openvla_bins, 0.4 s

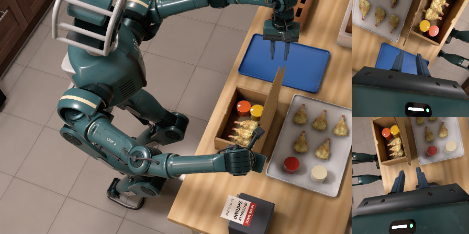R 220 115 1496, 29 1 96, 92 29 -28, 30. L 339 -203 1669, 6 72 69, -97 -11 21, 31. Base. Camera 1563, -11 -51 -85

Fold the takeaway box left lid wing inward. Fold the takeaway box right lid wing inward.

129 128 128 128 128 128 70 145 130 125 135 142 156 72 128 128 128
